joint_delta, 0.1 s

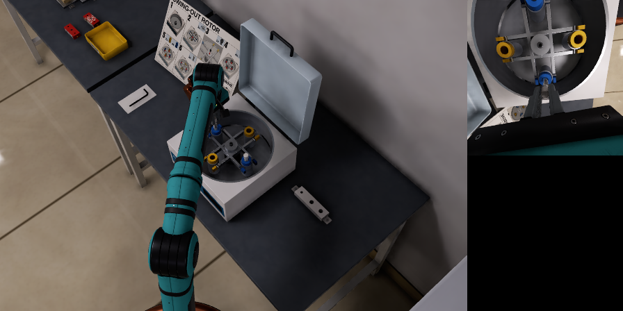R joints -76 15 76 0 89 -54, 237 730 213, 0 1 -100, -76 -64 -1, 14. Base. Camera 286 -316 1709, 0 51 -86, 99 -9 -5

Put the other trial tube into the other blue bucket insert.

R501498532500469499486 B500500500
